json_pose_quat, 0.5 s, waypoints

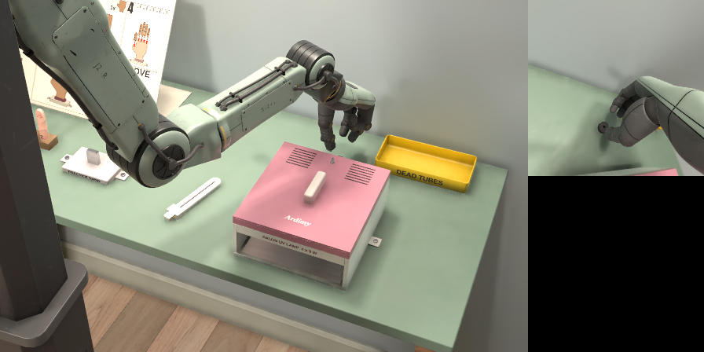R 636 -269 74, 1 0 -100, 89 -45 1, 32, tips 19 30 149, 31 80 150, 8 82 150, -13 50 74. Base. Camera -609 -530 1017, 73 25 -64, 33 -94 1
{"arm": {"position": [0.636, -0.269, 0.074], "rotation": [0.004, 0.852, 0.523, 0.003], "gripper": 0.032, "thumb": [0.019, 0.030, 0.149], "index": [0.031, 0.080, 0.150], "middle": [0.008, 0.082, 0.150], "ring": [-0.013, 0.050, 0.074]}, "base": [0.000, 0.000, 0.000]}

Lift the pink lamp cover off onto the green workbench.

{"arm": {"position": [0.617, -0.269, 0.143], "rotation": [0.001, 0.930, 0.366, 0.001], "index": [0.031, 0.081, 0.150], "ring": [-0.013, 0.048, 0.079]}}
